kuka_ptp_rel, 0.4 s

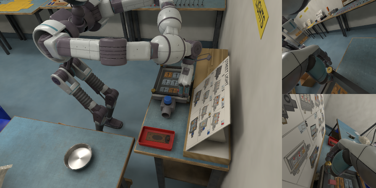R joints 132 14 -119 76 -88 101 -28, 817 -93 916, 0 0 -100, -10 -100 0, 16, tips 22 38 153, 34 74 154, 8 75 154. L joints 126 33 -107 103 117 -104 -139, 593 131 916, 0 0 -100, 89 -46 0, 34, tips 21 -30 154, 34 -85 155, 9 -85 154. Torso joints 404. Base. Camera 995 -907 1769, -35 61 -71, 91 39 -12

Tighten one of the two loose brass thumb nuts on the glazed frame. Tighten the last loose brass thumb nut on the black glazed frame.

R: PTP_REL {A1 -5.41, A2 -3.49, A3 4.29, A4 -19.51, A5 20.11, A6 10.02, A7 31.78}
R: GRIP(0.4)
L: PTP_REL {A1 0.34, A2 0.08, A3 0.16, A4 0.30, A5 0.18, A6 -0.12, A7 0.28}
L: GRIP(34.3)
SET_torso({t1 -2.4})
